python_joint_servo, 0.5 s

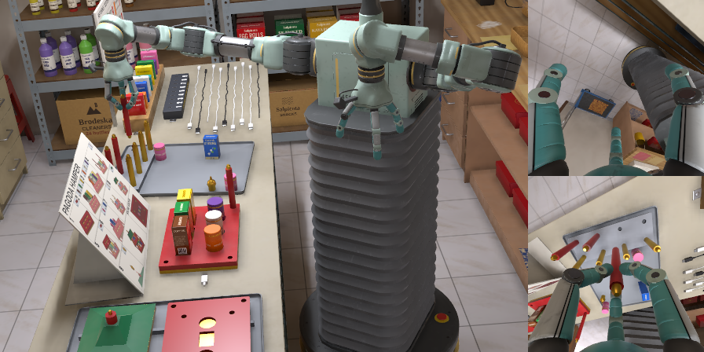R joints 101 93 -78 71 -156 144 -59, 281 -717 226, 1 0 -100, -93 37 -1, 12, tips 0 -13 145, 12 7 146, -13 7 145. L joints 115 37 -85 107 -111 129 -63, 422 162 329, 0 0 -100, 0 -100 0, 142, tips 0 82 147, 71 -41 147, -71 -41 147. Torso joints 373. Base. Camera 1888 768 1124, -74 -46 -49, -49 87 -8
right.servo_j([1.767, 1.625, -1.357, 1.246, -2.721, 2.522, -1.030])
right.gripper.move(0.012)
right.move_thumb(0.000, -0.013, 0.145)
right.move_index(0.012, 0.007, 0.146)
right.move_middle(-0.013, 0.007, 0.145)
left.servo_j([2.011, 0.650, -1.477, 1.872, -1.932, 2.256, -1.091])
left.gripper.move(0.142)
left.move_thumb(0.000, 0.082, 0.147)
left.move_index(0.071, -0.041, 0.147)
left.move_middle(-0.071, -0.041, 0.147)
torso.move(0.373)
base.move(0.000, 0.000, 0.000)

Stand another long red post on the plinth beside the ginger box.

right.servo_j([1.738, 1.558, -1.386, 1.688, -2.490, 2.469, -0.442])
right.gripper.move(0.000)
right.move_thumb(0.000, -0.001, 0.139)
right.move_index(-0.006, -0.003, 0.135)
right.move_middle(0.004, -0.002, 0.135)
left.servo_j([2.011, 0.648, -1.478, 1.869, -1.933, 2.256, -1.092])
